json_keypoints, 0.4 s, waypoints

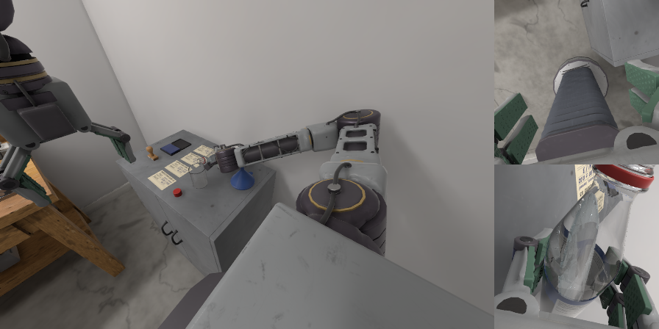R 545 -506 95, 68 -49 -54, 44 -31 84, 64. L 423 -83 366, 0 0 -100, 0 -100 0, 112. Camera 76 -73 568, 45 -62 -64, -81 -59 0
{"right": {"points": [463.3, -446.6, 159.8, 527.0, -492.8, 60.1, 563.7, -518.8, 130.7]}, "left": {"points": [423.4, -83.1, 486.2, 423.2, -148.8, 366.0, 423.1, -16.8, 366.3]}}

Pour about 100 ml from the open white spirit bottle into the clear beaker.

{"right": {"points": [464.2, -441.7, 164.2, 527.0, -497.4, 69.9, 562.7, -515.7, 137.0]}, "left": {"points": [422.8, -82.6, 486.4, 422.7, -148.5, 366.3, 422.7, -16.5, 366.4]}}
